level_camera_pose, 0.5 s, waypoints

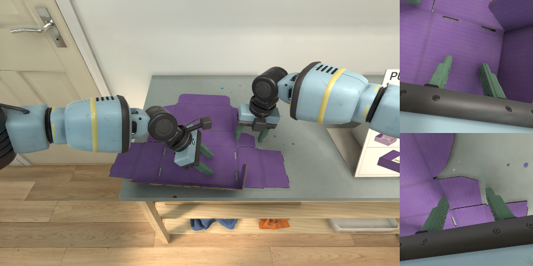R 162 504 409, -7 100 -1, 99 7 -7, 65. L 27 510 313, 59 81 -4, -6 0 -100, 49. Base. Head 0 50. Camera 528, 0 76 65, 100 0 0
R541626352493600499599507493065 L507627328559581496494500400049 B500500500 E500500

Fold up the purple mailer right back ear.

R539630353495600499600505493065 L507630328558581496494499400050
